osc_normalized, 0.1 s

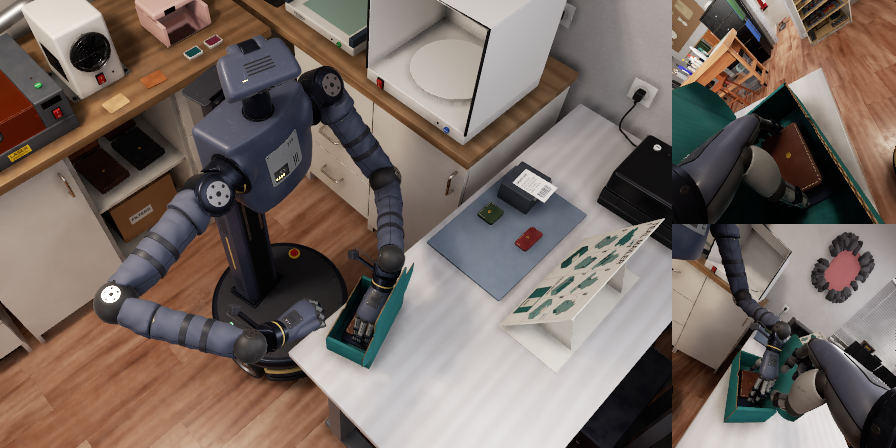R 416 -280 1053, 9 41 -91, 21 88 42, 17, tips 15 24 125, 15 69 125, 6 43 75, -10 40 66, -22 39 59. L 472 -121 835, 0 1 -100, -14 99 1, 96, tips 16 11 123, 21 -106 124, 4 -106 125, -13 -106 122, -28 -99 105. Base. Camera 869 -772 2418, -34 45 -82, 81 59 -1

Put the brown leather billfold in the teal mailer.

[0.000, 0.000, 0.000, 0.000, 0.000, 0.000, 0.64, 0.000, 0.000, 0.000, 0.000, 0.000, 0.000, 0.000, 0.000, 0.000, 0.000, 0.000, 0.000, 0.000, 0.000, 0.000, 0.001, 0.000, -0.018, 0.000, 0.000, 0.000, -0.81, 0.000, 0.000, 0.000, 0.000, 0.000, 0.000, 0.000, 0.000, 0.000, 0.000, 0.000, 0.000, 0.000, 0.000, 0.000, 0.000, 0.000, 0.000]
